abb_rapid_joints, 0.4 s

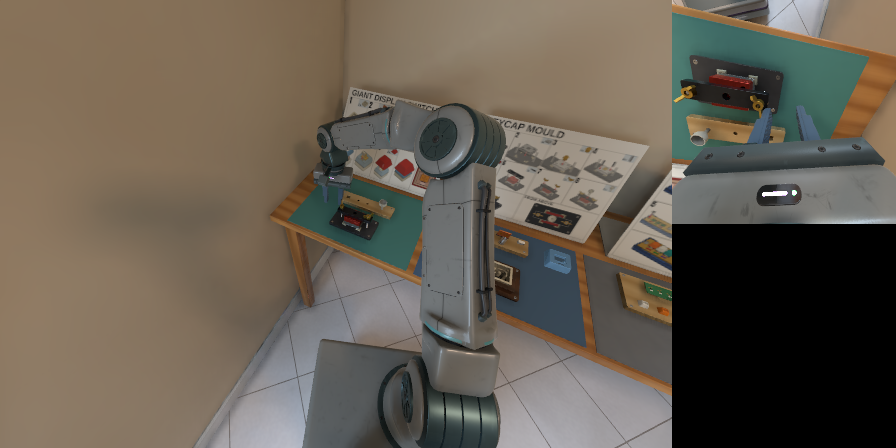R joints 0 43 38 86 -28 61 49, 581 244 72, -1 1 -100, 8 100 1, 35. Torso joints 449. Base. Camera 1 160 635, 64 8 -76, 13 -99 0
MoveAbsJ [-0.5,43.1,38.1,85.6,-27.8,61.2,49.4], vmax, fine, tool0;
g_MoveTo 34.6;
Set_torso [448.9];
Set_base [0.0,0.0,0.0];

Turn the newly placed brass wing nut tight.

MoveAbsJ [4.1,39.2,40.1,93.7,-27.6,57.7,43.6], vmax, fine, tool0;
g_MoveTo 34.8;
Set_base [0.1,0.0,0.0];
